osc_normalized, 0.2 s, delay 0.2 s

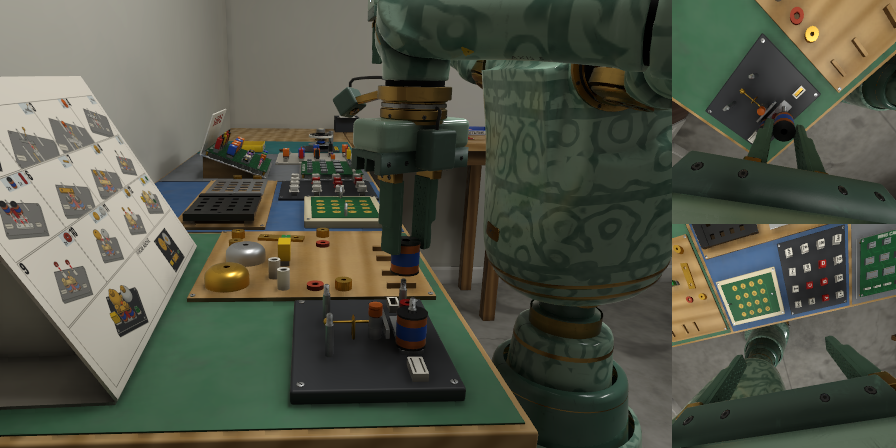R 332 -245 302, 0 0 -100, 0 -100 0, 110. L 384 376 106, 0 0 -100, -87 -50 0, 29. Base. Camera 488 893 266, -6 -96 -27, -100 6 1

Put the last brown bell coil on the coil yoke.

[0.000, 0.000, 0.000, 0.000, 0.000, 0.000, -1.00, -0.003, 0.003, -0.017, 0.000, 0.000, 0.000, 0.56, 0.000, 0.000, 0.000]
